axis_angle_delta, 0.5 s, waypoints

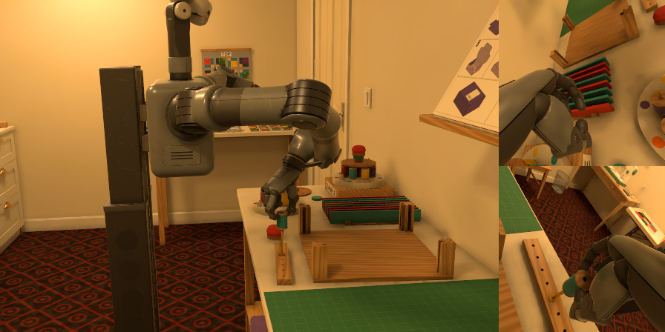R 296 -161 120, -1 -1 -100, -87 -50 1, 13, tips 17 25 108, 26 65 109, 6 45 64, -14 42 57. L 530 311 140, 0 0 -100, -34 94 0, 5, tips 17 -31 107, 25 -61 109, 6 -44 75, -13 -41 66. Base. Camera 72 -1464 560, 11 97 -22, 99 -12 -2

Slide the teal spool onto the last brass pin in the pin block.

right position: 0.0 -0.1 -3.5; rotation: -0.79 0.61 0.00 1.3; gripper: 0.0; thumb: 0.1 0.5 -0.2; index: 0.0 -0.7 -0.3; middle: 0.0 0.0 0.0; ring: 0.0 -0.1 0.1
left position: 0.0 0.0 0.0; gripper: 0.5; thumb: 0.0 0.0 0.0; index: 0.0 0.0 0.0; middle: 0.0 0.0 0.0; ring: 0.0 0.0 -0.1
base: 0.0 0.0 0.0
